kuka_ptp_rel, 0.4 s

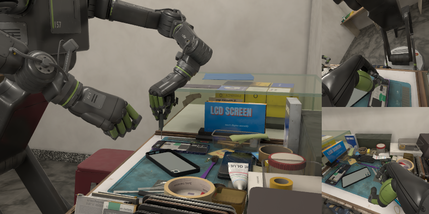R joints 105 86 -145 124 31 -6 92, 370 -243 135, 0 65 -76, 100 0 0, 16, tips 17 25 107, 17 69 108, 6 44 74, -10 40 66, -21 39 59. L joints 76 26 -99 85 -62 76 88, 369 60 94, -6 4 -100, 81 58 -2, 2, tips 17 -34 124, 16 -56 126, 6 -45 62, -10 -44 56, -20 -38 54. Torso joints 450. Base. Camera 690 -953 349, -29 93 -21, 95 30 -1

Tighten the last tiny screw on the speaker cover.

R: GRIP(16.3)
L: PTP_REL {A1 -0.59, A2 -0.05, A3 -0.23, A4 -0.34, A5 -0.36, A6 -0.38, A7 -0.45}
L: GRIP(0.0)
